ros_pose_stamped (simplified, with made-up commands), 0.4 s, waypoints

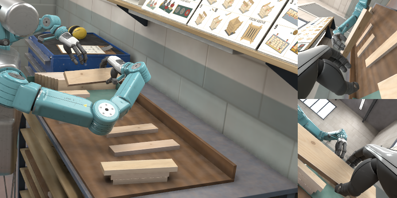R 519 47 203, -16 70 -69, -13 68 72, 51, tips 13 13 124, 21 80 125, 4 80 125. L 463 235 209, 43 -18 -89, -25 92 -31, 40, tips 15 -20 124, 21 -74 125, 4 -75 125. Base. Camera -123 -1660 696, 42 85 -31, 90 -42 10
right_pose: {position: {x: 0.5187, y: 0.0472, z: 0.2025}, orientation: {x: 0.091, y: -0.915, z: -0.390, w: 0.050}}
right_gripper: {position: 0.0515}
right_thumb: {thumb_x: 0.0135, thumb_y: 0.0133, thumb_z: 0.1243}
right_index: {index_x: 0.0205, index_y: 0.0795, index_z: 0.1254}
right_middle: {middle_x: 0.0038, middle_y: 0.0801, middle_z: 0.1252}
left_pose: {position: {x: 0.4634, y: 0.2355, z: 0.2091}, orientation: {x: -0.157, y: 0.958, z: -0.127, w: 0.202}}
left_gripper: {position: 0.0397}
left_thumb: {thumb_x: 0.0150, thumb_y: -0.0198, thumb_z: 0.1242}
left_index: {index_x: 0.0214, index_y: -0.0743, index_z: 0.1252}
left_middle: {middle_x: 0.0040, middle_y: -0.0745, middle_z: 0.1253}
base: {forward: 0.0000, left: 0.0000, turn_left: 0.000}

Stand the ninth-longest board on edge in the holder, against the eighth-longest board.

right_pose: {position: {x: 0.5235, y: 0.1114, z: 0.2131}, orientation: {x: 0.111, y: -0.893, z: -0.432, w: 0.055}}
right_gripper: {position: 0.0370}
right_thumb: {thumb_x: 0.0169, thumb_y: 0.0531, thumb_z: 0.1124}
right_index: {index_x: 0.0201, index_y: 0.0547, index_z: 0.1200}
right_middle: {middle_x: 0.0044, middle_y: 0.0645, middle_z: 0.1221}
left_pose: {position: {x: 0.4646, y: 0.1600, z: 0.2521}, orientation: {x: -0.169, y: 0.926, z: -0.268, w: 0.204}}
left_gripper: {position: 0.0400}
left_thumb: {thumb_x: 0.0152, thumb_y: -0.0195, thumb_z: 0.1243}
left_index: {index_x: 0.0214, index_y: -0.0739, index_z: 0.1252}
base: {forward: 0.0001, left: 0.0000, turn_left: 0.000}
